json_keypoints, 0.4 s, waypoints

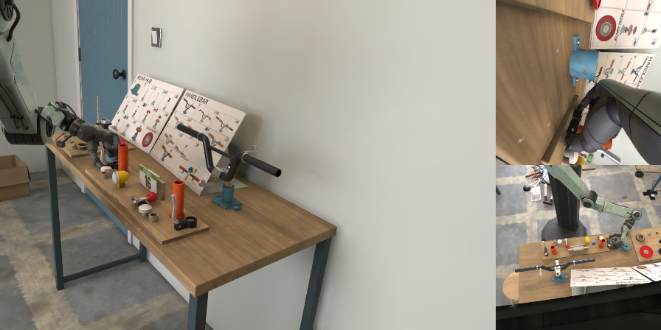R 199 534 27, 47 -70 -54, 83 56 -1, 37, tips 20 17 149, 20 94 150, 8 52 90, -13 49 79. Base. Camera 460 -720 498, 16 93 -33, 99 -13 11
{"arm": {"points": [142.4, 618.5, 91.6, 174.8, 518.4, 27.1, 222.2, 550.6, 26.4], "thumb": [19.6, 17.0, 149.1], "index": [19.8, 94.4, 149.9], "middle": [7.8, 52.5, 89.6], "ring": [-13.3, 48.7, 79.3]}, "base": [0.0, 0.0, 0.000]}

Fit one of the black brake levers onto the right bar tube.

{"arm": {"points": [142.5, 618.8, 108.4, 182.1, 523.6, 43.9, 215.1, 546.0, 43.4], "thumb": [21.8, 52.0, 140.9], "index": [24.2, 58.4, 140.9], "middle": [7.8, 52.1, 82.5], "ring": [-13.3, 48.8, 74.4]}}
